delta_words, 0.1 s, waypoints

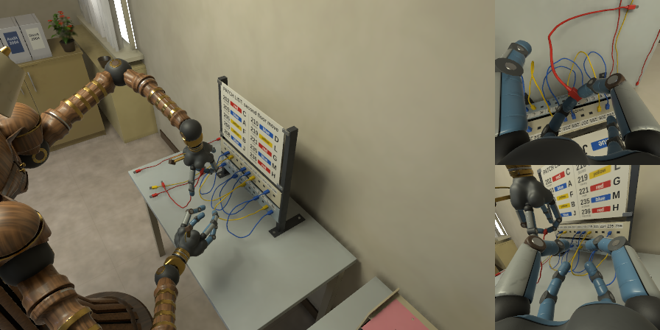R -140 1019 878, 40 -5 92, 56 81 -19, 50, tips 0 -34 179, 35 0 179, 0 35 179, -35 0 179. L -179 1003 1117, 7 96 27, -94 -3 34, 9, tips 0 14 162, 115 0 177, 0 -15 162, -118 0 177. Base. Camera 2049, 1 65 76, 100 -2 0

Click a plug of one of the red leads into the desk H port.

R left 41 down 4 away 46 tipaway 6 ccw 4 tipright 6 close 1i500500500r500500500 L right 6 down 6 away 4 tipaway 1 ccw 4 tipright 2 close 9t500492494m500514490r500500500 B500500500
